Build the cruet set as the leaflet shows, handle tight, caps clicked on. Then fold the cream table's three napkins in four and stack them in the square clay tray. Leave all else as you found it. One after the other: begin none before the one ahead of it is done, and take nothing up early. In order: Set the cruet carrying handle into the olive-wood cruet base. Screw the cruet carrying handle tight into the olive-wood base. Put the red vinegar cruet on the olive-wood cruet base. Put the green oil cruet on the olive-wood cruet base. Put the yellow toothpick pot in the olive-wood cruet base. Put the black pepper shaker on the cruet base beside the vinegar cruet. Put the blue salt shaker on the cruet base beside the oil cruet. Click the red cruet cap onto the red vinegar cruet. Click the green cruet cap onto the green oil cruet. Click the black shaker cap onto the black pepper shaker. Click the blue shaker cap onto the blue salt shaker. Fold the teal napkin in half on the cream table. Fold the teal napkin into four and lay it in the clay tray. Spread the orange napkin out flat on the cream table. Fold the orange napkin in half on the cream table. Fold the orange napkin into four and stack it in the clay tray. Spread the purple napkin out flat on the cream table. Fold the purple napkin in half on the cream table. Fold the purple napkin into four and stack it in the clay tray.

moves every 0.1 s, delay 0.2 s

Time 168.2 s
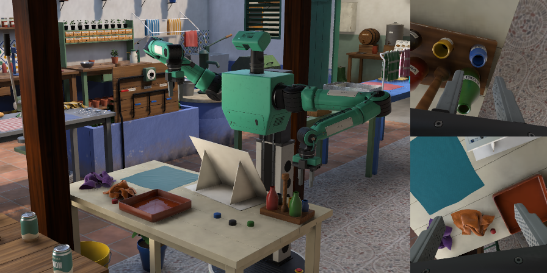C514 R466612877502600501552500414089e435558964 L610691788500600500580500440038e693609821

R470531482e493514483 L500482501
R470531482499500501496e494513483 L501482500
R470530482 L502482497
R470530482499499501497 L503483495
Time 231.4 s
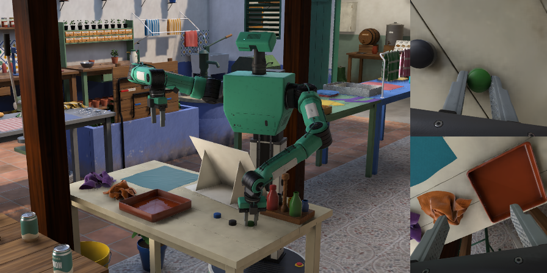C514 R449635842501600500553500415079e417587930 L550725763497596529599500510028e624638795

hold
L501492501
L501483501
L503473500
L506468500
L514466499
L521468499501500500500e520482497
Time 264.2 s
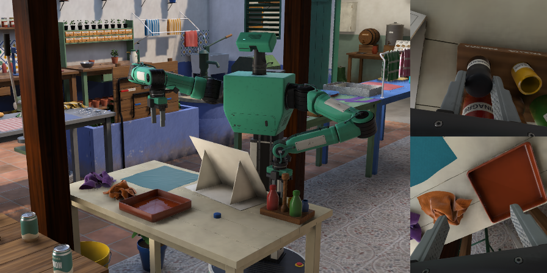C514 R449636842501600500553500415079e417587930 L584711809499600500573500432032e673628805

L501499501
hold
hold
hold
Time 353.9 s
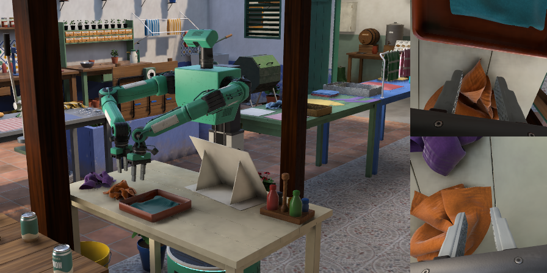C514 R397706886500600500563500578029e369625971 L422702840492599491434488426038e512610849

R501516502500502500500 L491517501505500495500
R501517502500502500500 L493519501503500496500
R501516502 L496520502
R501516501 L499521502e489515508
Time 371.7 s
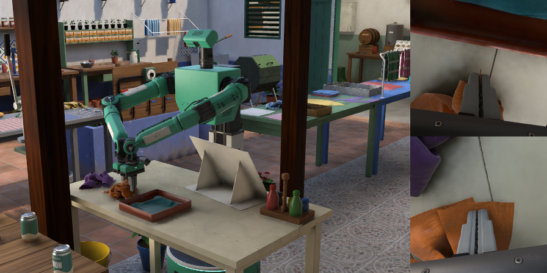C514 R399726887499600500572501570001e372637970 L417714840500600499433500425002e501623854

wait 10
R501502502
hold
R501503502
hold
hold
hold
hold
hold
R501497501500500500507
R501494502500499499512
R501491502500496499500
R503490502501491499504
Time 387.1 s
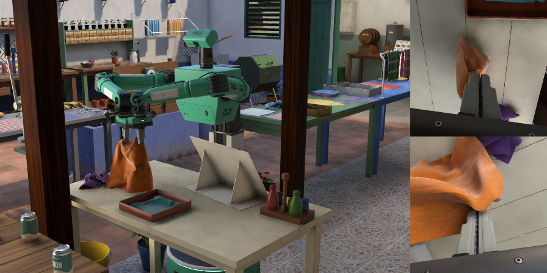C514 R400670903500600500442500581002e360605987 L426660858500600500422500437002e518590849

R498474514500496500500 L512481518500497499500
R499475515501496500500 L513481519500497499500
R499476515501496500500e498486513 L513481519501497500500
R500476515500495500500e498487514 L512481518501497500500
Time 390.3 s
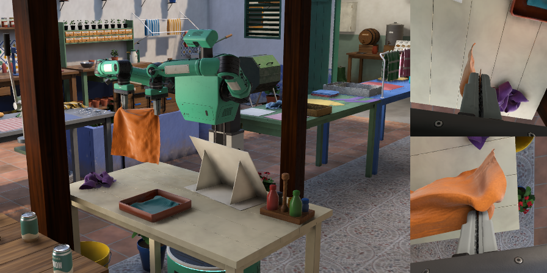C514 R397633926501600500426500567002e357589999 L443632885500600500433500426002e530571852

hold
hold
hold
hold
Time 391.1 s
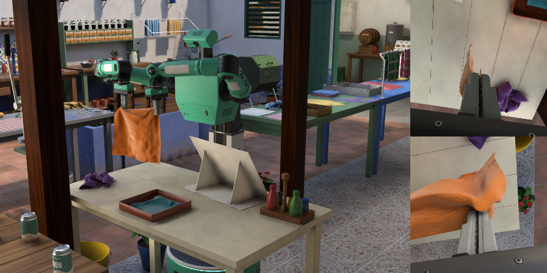C514 R397633926501600500426500567002e357589999 L443632885500600500433500426002e530571852

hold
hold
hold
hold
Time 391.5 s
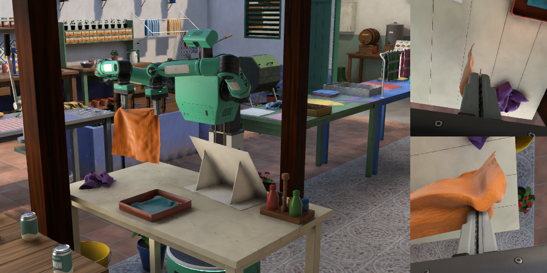C514 R397633926501600500426500567002e357589999 L443632885500600500433500426002e530571852

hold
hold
R502500499 L500500501
R503500498 L499500502
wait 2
L501499500
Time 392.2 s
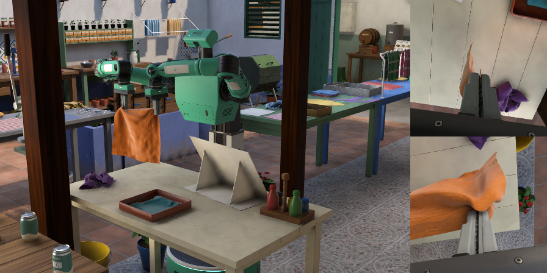C514 R398633926500600501426500567002e357589999 L443632886500600500433500426002e530571853

hold
hold
hold
hold
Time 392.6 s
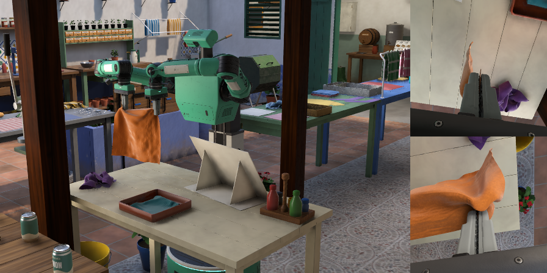C514 R398633925500600501426500567002e357589999 L442632886500600500433500426002e530571853

R502499500 L502500500
hold
hold
hold
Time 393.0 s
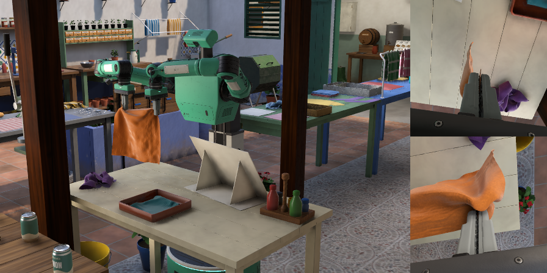C514 R398633925500600501426500567002e357589999 L443632885500600500433500426002e530571852

B499500500
B492498500
B478494500
B463489500
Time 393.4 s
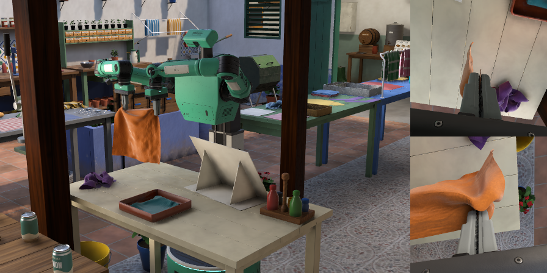C514 R398633925500600501426500567002e357589999 L443632886500600500433500426002e530571853

B452486500
B446484500
B446484500
B453486501
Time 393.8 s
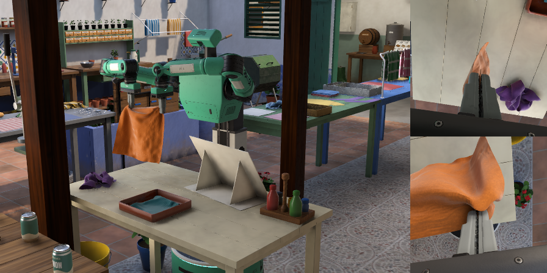C514 R405633941500600501426500567002e363589999 L450632901499600500433500426002e536570865

B464490501
B478494500
hold
hold
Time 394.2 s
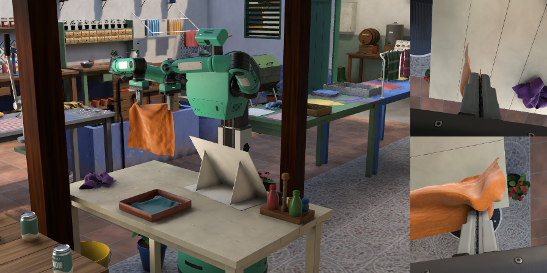C514 R413633958500600500425500567002e371589999 L457632919499600500433499426002e544571884

hold
hold
hold
hold
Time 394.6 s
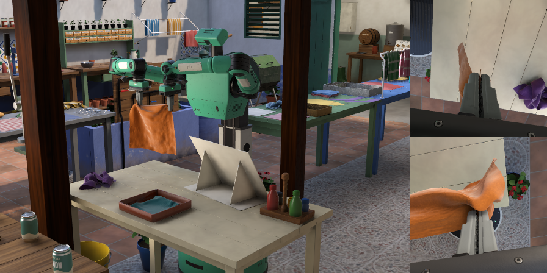C514 R412633958500600501426500567002e372589999 L457633918500600501433500426002e545571886

hold
hold
hold
hold
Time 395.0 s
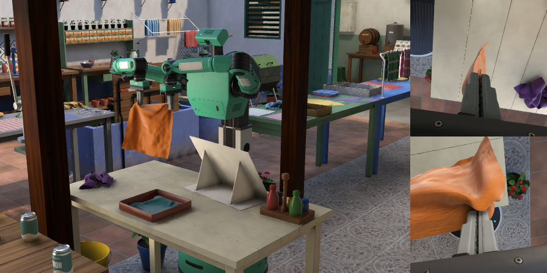C514 R413633959500600501426500567002e372589999 L458632919499600500433500426002e545571886

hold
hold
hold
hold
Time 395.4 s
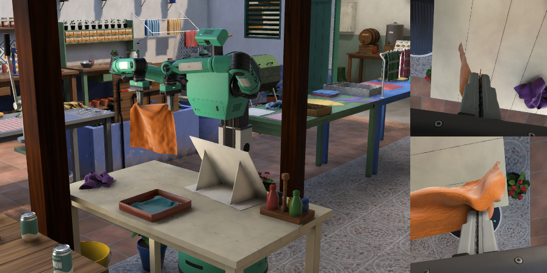C514 R413633959500600501426500567002e372589999 L458632919500600500433500426002e545571886

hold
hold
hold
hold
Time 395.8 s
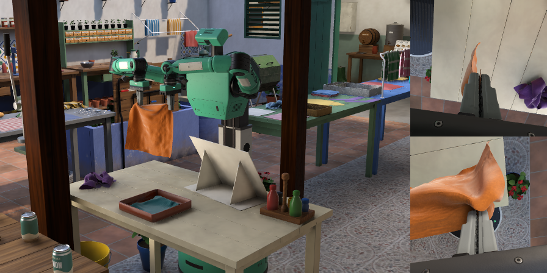C514 R413633959500600501426500567002e372589999 L458632919500600500433500426002e545571886

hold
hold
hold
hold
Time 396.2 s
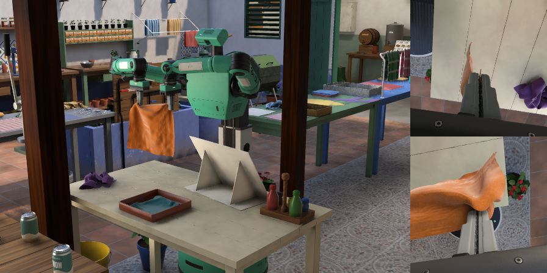C514 R413633959500600501426500567002e372589999 L458632919500600500433500426002e545571886

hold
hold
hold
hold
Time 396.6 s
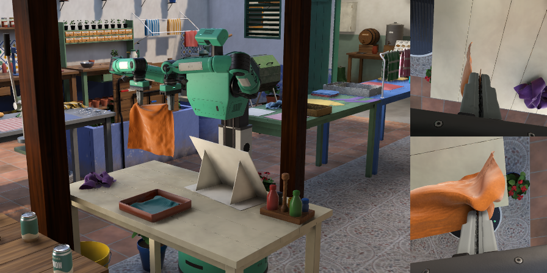C514 R413633959500600501426500567002e372589999 L458632919500600500433500426002e545571886

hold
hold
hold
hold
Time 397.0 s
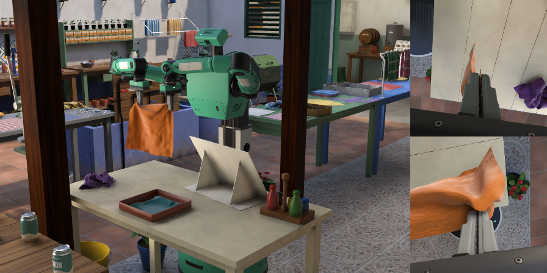C514 R413633959500600501426500567002e372589999 L458632919500600500433500426002e545571886

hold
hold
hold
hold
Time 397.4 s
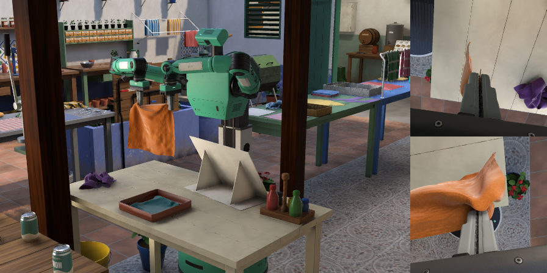C514 R413633959500600501426500567002e372589999 L458632919500600500433500426002e545571886

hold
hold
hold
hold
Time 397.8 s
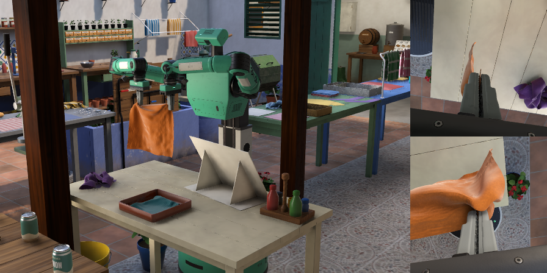C514 R413633959500600501426500567002e372589999 L458632919500600500433500426002e545571886

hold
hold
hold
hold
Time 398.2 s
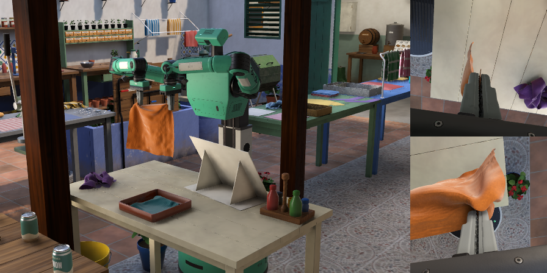C514 R413633959500600501426500567002e372589999 L458632919500600500433500426002e545571886

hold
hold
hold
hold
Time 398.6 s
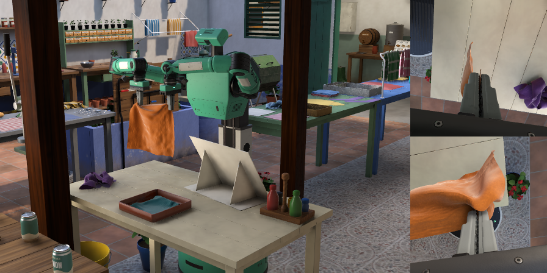C514 R413633959500600501426500567002e372589999 L458632919500600500433500426002e545571886

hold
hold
R501500495500497500500 L505501500500497500500
R500501488500493500500 L509503498500493500500
R499504478500488500500 L513506496500488500500
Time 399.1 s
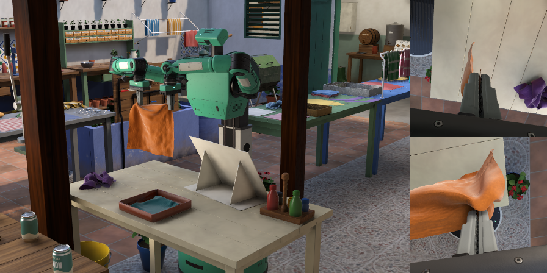C514 R413633959500600501425500567002e372589999 L458632919500600500433500426002e545571886

R498507470499485500500 L517509496500485500500
R498510466499483501500 L518509496500483500500
R499510466499483501500 L518509497500483499500
R501509467500483500500 L517509498500483499500e512499499
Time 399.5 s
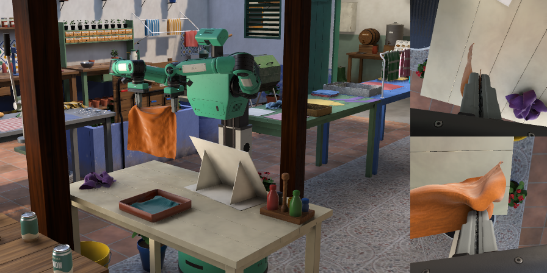C514 R412635948501600501415500552002e373590999 L463636917500600500448500415002e549571885

R502509467499483500500 L516509500499483500500
R504509467499483500500 L515508501499482500500
R506509467499483500500 L515509501500482500500
R508509467500483500500 L515509502500483500500
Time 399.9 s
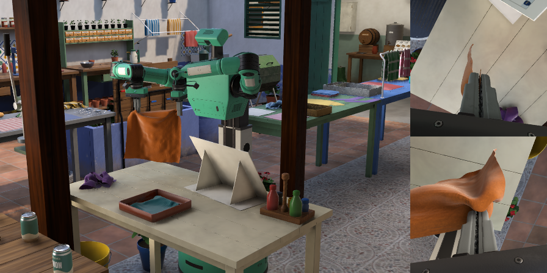C514 R412640934500600501404500529002e377593999 L469640916500600500470500404002e555571884

R509510468499483500500 L514509503500483500500
R510509469499483501500 L513509504500483500500e507499500
R512509470499482501500 L513509506500483500500
R514509471500482500500 L512508507500483500500
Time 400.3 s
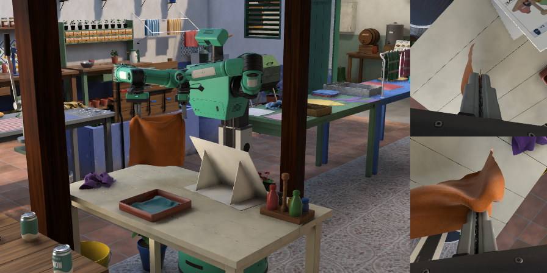C514 R416644920500600501400500505002e382596999 L475644917500600500496500400002e560572884

R516510472499483500500 L512509507500483500500
R518509472499483500500 L512509507500483500500
R520509473499483500500 L512509508500483500500
R521509475500483500500 L511509509500483500500e502498500
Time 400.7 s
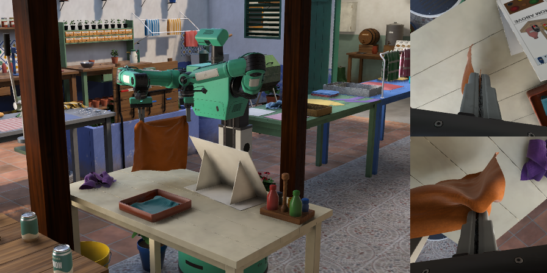C514 R422648907500600500402500480002e389599996 L480648919500600500520500402002e563571884

R522509476499483500500 L510509509500483500500
R524509477499483500500 L510508509500483500500
R526509478499483500500 L510509509500483500500
R527509479500483500500 L508509509500483500500
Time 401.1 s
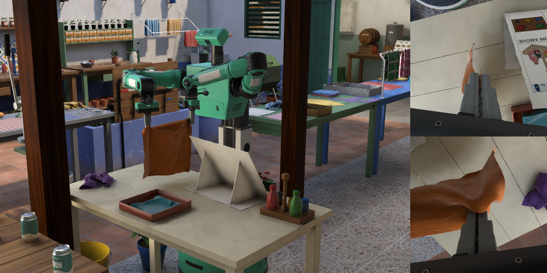C514 R431652896500600500410500456002e398601985 L484652922500600500544500410002e564570884

R528509480500483500500 L508509509500483500500
R526508483499485500500 L507508508500484500500e497498502
R523506486499487500500 L505506507500487500500e497497502
R518504491499490500500 L504504506499490499500e496499501
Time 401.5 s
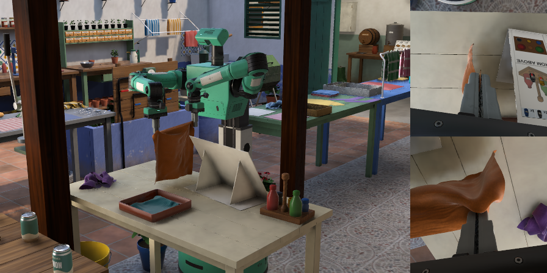C514 R442657887500600501424501435002e409604975 L488657925500600500565501424002e565571884

R513503494499493500500 L502503505499493500500
R506501498499496500500 L501501503500496500500
R501500501 L500500503
R496502505 L497502505
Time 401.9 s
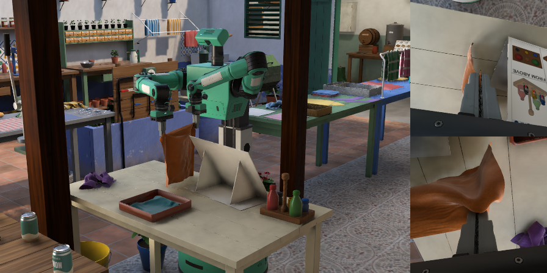C514 R449659883500600500433500426002e416605970 L489659927500600500574500433002e564570884

R493504508 L493504509
R490506510500500499500 L490507511499500500500
R489508512 L489508511
R488510513499500499500 L488510512499500499500
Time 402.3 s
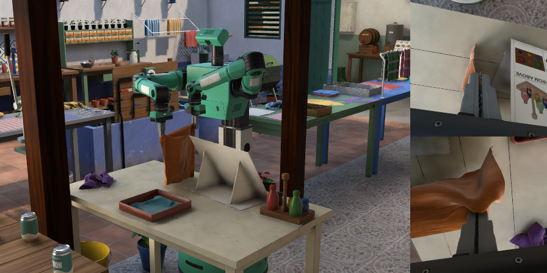C514 R448660884500600500433500426002e415606971 L487660929500600500574500433002e562570884

R487511513 L487511513
R486513514 L486513514
R486514515 L486514515e471504504
R485516516499500499500 L485515516499500500500
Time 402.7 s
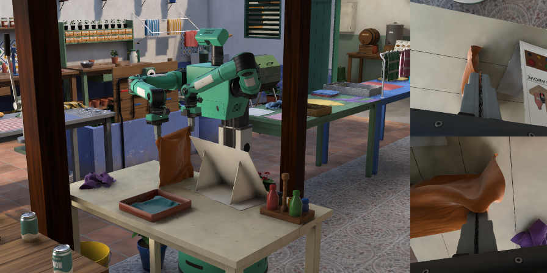C514 R442665889501600499433500426002e408608976 L482665933501600499574498433002e551571885

R484516517 L484516517
R482518518 L484518517499500499500
R482519518 L483519517
R482520518499500499500 L482521518
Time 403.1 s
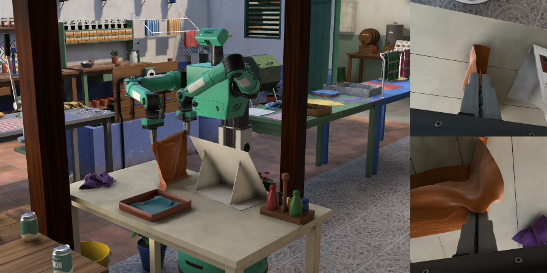C514 R436672895502600498433500426002e401612982 L476672939502600498574497433002e538573887

R482521518 L482521518499500500500
R482522519 L482522519e465513513
R483520518499500499500 L483521518499500500500
R489513512e492504510 L489513511
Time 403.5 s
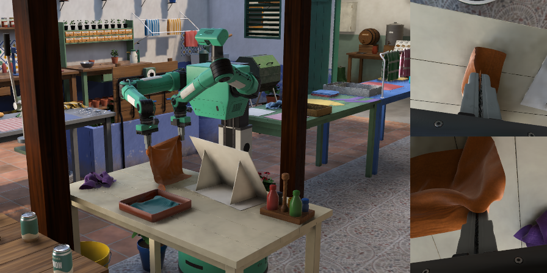C514 R428681902503600497433500426002e394616989 L468681946503600497574496433002e524578890

Re498501503
L501499500500500500500
R502499500
hold
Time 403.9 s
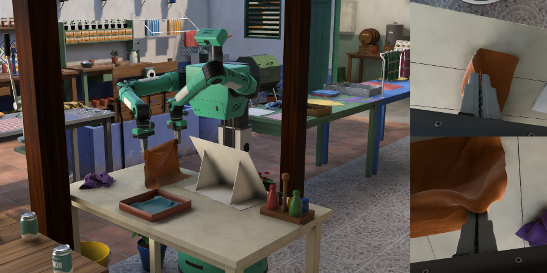C514 R424686906504600496433500426002e390619994 L463686950503600497574495433002e515582894

hold
hold
R500498501
L501498502
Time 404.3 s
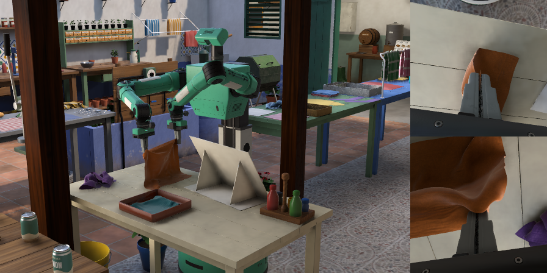C514 R424686906504600497433500426002e390619994 L464686950504600497574495433002e515581894

hold
R500499501
hold
hold
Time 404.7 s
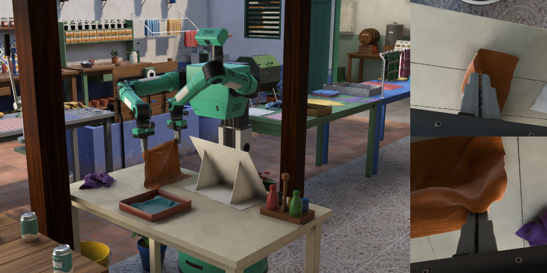C514 R424686906504600497433500426002e390619994 L464685950504600497574495433002e514581894

hold
R493508508 L494509508
R486518516 L486519516499500500500
R481524520 L481525520
R480524520499499499500 L480524520499500499500
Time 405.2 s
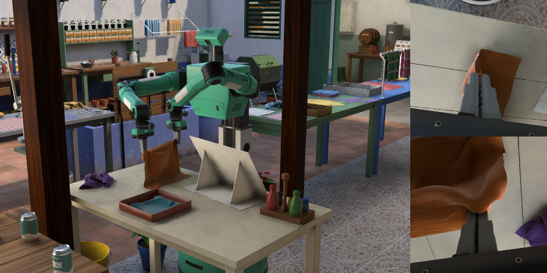C514 R422688908503600497433500426002e389619995 L462688952504600497574495433002e513582894

R481524518 L482524519
R483523518499500499500 L483523518499500500500
R484523517 L483523517499500500500e475519520
R483522517 L483523517
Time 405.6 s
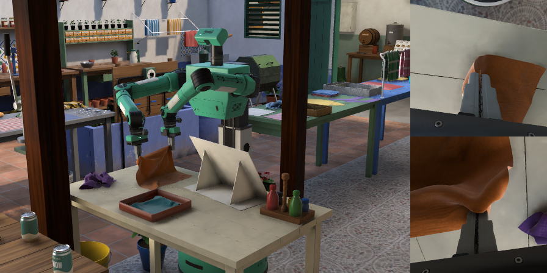C514 R413698915505600496434500425002e384624999 L453699960506600496574493433002e500591901

R484522517499500499500 L484522516499500500500
R484521516 L484521515
R486520515 L485520515
R486519514 L487519515500500500500e488528512
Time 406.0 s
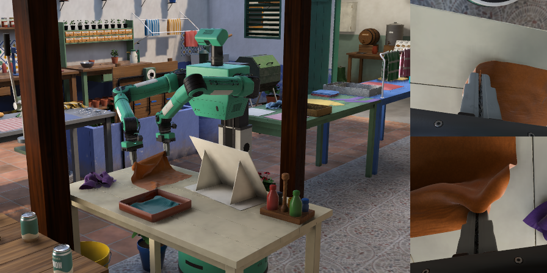C514 R406708922506600495433500426002e381629999 L446708966506600494574491433002e491599909

R487518513499500500500 L488518513e492533507
R488517512 L488517512499500500500e496537505
R489515511 L489515511499500500500e497537506
R490514510500500499500 L490514511e497528507
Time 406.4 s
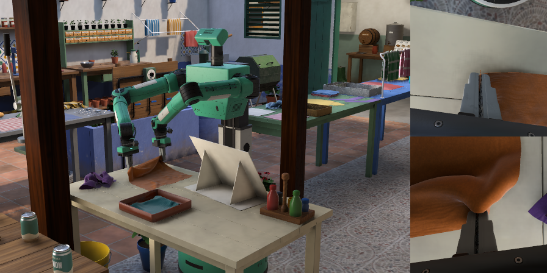C514 R400716927507600494433500426002e379633999 L440716971507600494574491433002e485610914

R492513510 L492513510e497524508
R493511508 L493512509e499527507
R496505505 L496506505500500500500e501519503
hold
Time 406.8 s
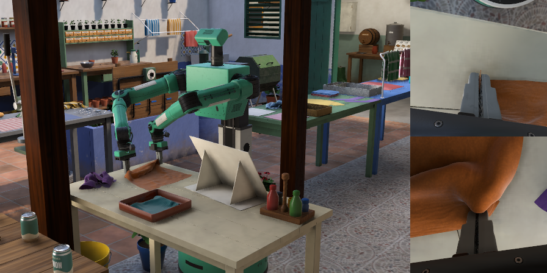C514 R395723932508600494433501426002e378636999 L435723976507599493574490434002e484623917

hold
hold
R501499500 L501499500
hold
hold
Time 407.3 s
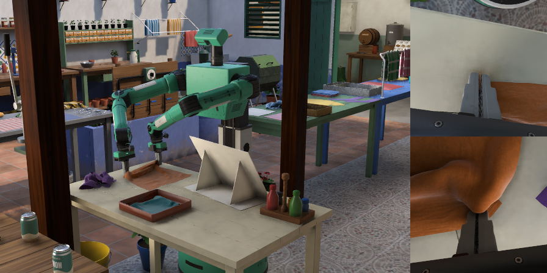C514 R394724933508600494433501426002e378637999 L434724977508599493574490434002e484627918

R502499499 L502499499
hold
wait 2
R497501505 L498499503
R492503509 L495500506
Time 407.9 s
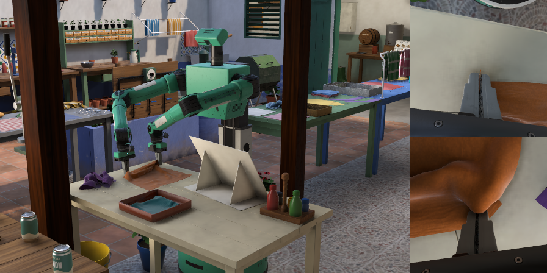C514 R394724932508600494433501426002e378637999 L434724976508599493574490434002e484627917

R489505512501500503500 L494500508
R488504511503500505512 L494501507499500500512
R490502505503499504500 L496500505
R493500499502499502522 L497500503500500500513e500509503
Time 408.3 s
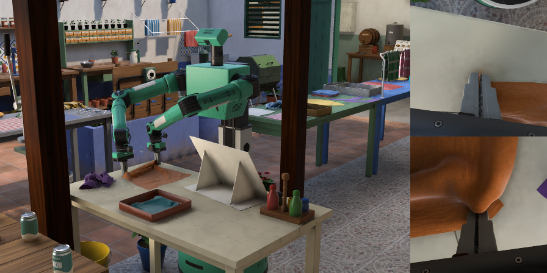C514 R391725935506600494433500426002e377637999 L432724978508599493574490434002e483628920

R496500496 L498498504e501510502
R496500496500500500512 L498497504500500501504e500505502
R496500496 L498495503e498500503
R495499497 L497494504e498497502
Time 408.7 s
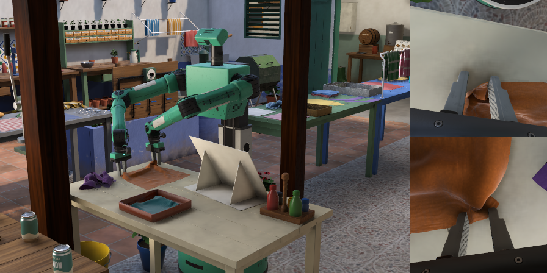C514 R387726936503600497434500425026e377637999 L430724980508599493574489434027e482630921

R497494497 L497491503
R498486499 L497488503
R499476501 L498484502
R499471502500501501500e495483504 L500483502
